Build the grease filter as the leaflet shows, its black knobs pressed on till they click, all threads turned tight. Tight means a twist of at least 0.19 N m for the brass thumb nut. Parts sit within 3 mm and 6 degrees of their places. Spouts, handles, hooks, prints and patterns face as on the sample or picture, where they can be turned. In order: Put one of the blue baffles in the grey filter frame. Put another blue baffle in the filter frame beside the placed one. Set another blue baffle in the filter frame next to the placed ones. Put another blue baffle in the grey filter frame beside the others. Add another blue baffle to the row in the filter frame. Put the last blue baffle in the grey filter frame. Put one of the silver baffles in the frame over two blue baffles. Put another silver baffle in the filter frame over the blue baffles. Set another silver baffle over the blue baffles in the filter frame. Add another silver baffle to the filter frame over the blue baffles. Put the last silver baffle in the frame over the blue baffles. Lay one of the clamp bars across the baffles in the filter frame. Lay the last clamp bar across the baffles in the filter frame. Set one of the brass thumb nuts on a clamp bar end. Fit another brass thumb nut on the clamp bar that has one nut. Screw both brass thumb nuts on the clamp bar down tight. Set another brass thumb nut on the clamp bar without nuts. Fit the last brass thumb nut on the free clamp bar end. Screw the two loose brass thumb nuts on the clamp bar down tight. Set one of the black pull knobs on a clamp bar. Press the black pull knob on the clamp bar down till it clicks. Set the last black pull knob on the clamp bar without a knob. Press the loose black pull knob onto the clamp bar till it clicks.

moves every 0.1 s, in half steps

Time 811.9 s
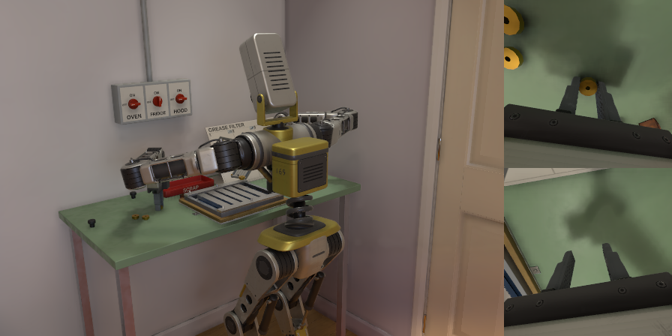C516 R526642766500600500570500571044e596586747 L401661688500600500513500599026e400604616

R422492464500464500500e436482531 L500470500
R422492462500464500500 L502442500500498500500
R424492462500466500500 L511418507500496500500
R422490464500466500500 L526408515500492500500
R422492464500464502500 L555428531500482500500
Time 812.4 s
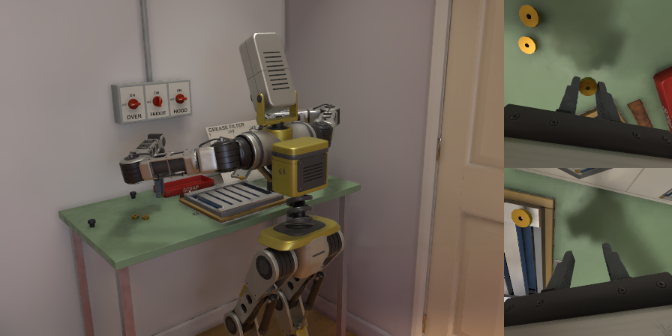C516 R505639756500600500544500590044e577583754 L403645689500600500510500599026e399598618

R422494464500464502500 L577456544498472500500e506482558
R424494464500464500500e420486509 L590474550498468500500
R427494466500466500500 L590480550500468500500
R435496470500470500500 L581488546502472498500
R448498477500476500500 L566494538502478498500
